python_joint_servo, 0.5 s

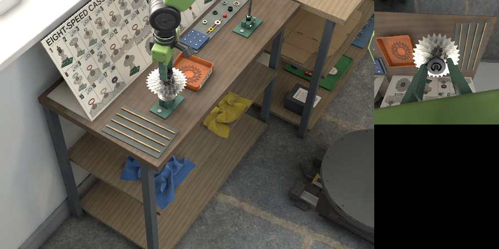R joints 2 43 104 1 33 -159, 855 -23 151, 0 1 -100, 40 91 1, 45. Torso joints 661. Base. Camera 931 1212 1427, -7 -63 -78, -99 10 1
arm.servo_j([0.032, 0.754, 1.811, 0.014, 0.578, -2.769])
arm.gripper.move(0.045)
torso.move(0.661)
base.move(0.000, 0.000, 0.000)

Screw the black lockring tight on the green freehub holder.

arm.servo_j([0.032, 0.754, 1.811, 0.014, 0.578, -2.760])
arm.gripper.move(0.029)
